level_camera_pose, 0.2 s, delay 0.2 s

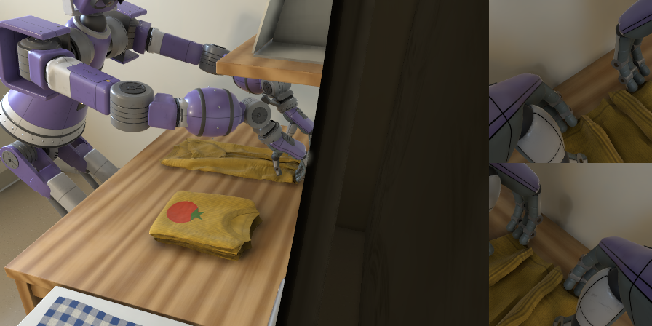R 141 564 963, 0 99 15, 100 0 -4, 36, tips 15 21 124, 21 72 125, 4 72 125, -12 73 122. L 183 564 1074, -6 99 -14, -90 0 43, 36, tips 15 -21 124, 21 -72 125, 4 -73 125, -13 -72 122. Base. Camera 592, 2 49 87, 100 -3 0
R535641491500599515600500496036t500500500i500500500m500500500r500500500 L546641519494599486410500543036t500500500i500500500m500500500r500500500 B500500500

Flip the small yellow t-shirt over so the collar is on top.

R535644491500599515600500496036 L545644518494599486410500543036r500501500
